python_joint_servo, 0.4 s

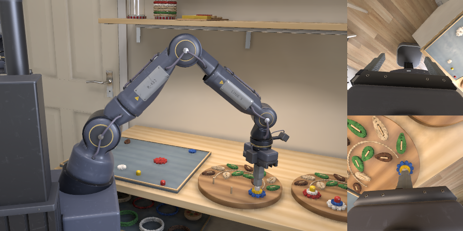R joints 98 25 -4 83 7 51 -29, -23 -679 66, 0 -1 -100, -97 -25 0, 0. L joints -31 20 -7 88 -16 81 28, 431 114 290, 0 0 -100, 0 -100 0, 110. Torso joints 492. Base. Camera -940 -178 582, 93 -22 -28, -23 -97 2
right.servo_j([1.718, 0.444, -0.062, 1.452, 0.124, 0.898, -0.508])
right.gripper.move(0.000)
left.servo_j([-0.533, 0.343, -0.117, 1.539, -0.283, 1.417, 0.486])
left.gripper.move(0.110)
torso.move(0.492)
base.move(0.000, 0.000, 0.000)

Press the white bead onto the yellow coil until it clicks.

right.servo_j([1.624, 0.314, -0.069, 1.611, 0.082, 0.872, -0.424])
right.gripper.move(0.040)
left.servo_j([-0.533, 0.341, -0.117, 1.536, -0.282, 1.420, 0.485])
